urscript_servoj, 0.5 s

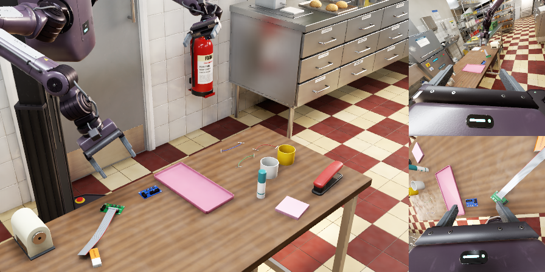R joints 51 119 -80 113 -33 11 -31, 344 -548 162, 44 5 -90, -75 -52 -40, 90. L joints 91 50 -106 84 -5 66 -131, 537 65 329, -21 -96 -18, -89 26 -38, 110. Torso joints 792. Camera 658 -1655 900, -5 86 -50, 100 6 0
servoj([0.8880, 2.0810, -1.4027, 1.9657, -0.5801, 0.1883, -0.5436]) # right
rq_move(46) # right
servoj([1.5883, 0.8697, -1.8587, 1.4673, -0.0933, 1.1576, -2.2920]) # left
rq_move(0) # left
set_torso([0.792])

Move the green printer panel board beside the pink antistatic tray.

servoj([0.8844, 1.8878, -1.4049, 1.8056, -0.8130, 0.1116, -0.1374]) # right
servoj([1.5874, 0.8699, -1.8591, 1.4666, -0.0927, 1.1584, -2.2926]) # left
